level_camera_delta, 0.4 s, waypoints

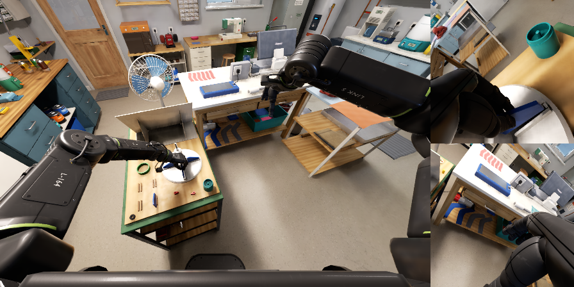R 182 289 430, 0 100 0, 0 0 100, 81, tips 13 -10 103, 18 89 104, 3 89 105, -11 90 102, -24 88 86. L -180 676 413, 1 100 0, -94 0 -33, 1, tips 13 -31 105, 20 -44 105, 5 -45 105, -9 -36 47, -18 -35 43. Base. Head 0 49. Camera 756, 0 75 66, 100 0 0

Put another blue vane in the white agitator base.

R500500500500500500500 L501503500499493502499t504482493i497512494m499508496r500501500l501501501 B500500500 E500500
